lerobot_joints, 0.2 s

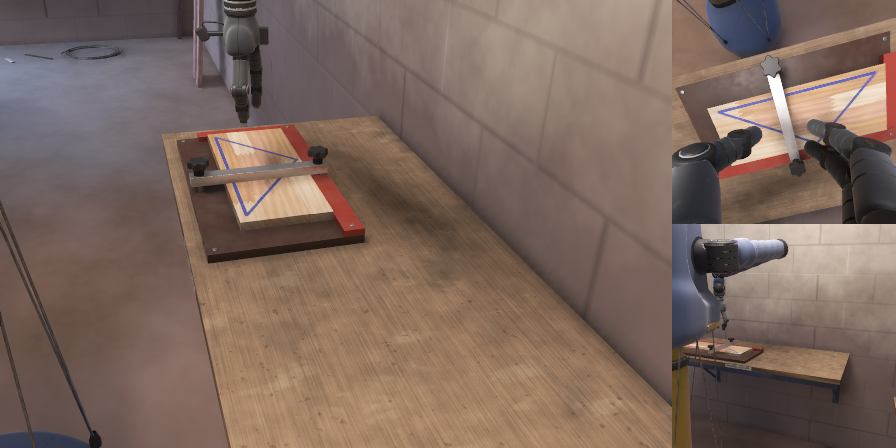R joints 103 17 -112 115 -68 2 123, 626 39 1017, 2 2 -100, 45 89 3, 57, tips 0 -40 176, 15 39 178, -15 39 178. Torso joints 820. Base. Camera 203 -1236 1475, 39 79 -48, 90 -43 2
{"j1.pos": 102.5, "j2.pos": 16.8, "j3.pos": -111.9, "j4.pos": 115.0, "j5.pos": -67.8, "j6.pos": 1.8, "j7.pos": 123.1, "grip.pos": 37, "thumb_x.pos": 0.0, "thumb_y.pos": -40.3, "thumb_z.pos": 176.4, "index_x.pos": 15.2, "index_y.pos": 38.8, "index_z.pos": 178.4, "middle_x.pos": -15.2, "middle_y.pos": 39.0, "middle_z.pos": 178.3, "t1.pos": 820.2, "forward.pos": 0.0, "left.pos": 0.0, "turn_left.pos": 0.0}

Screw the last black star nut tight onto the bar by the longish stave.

{"done": true}
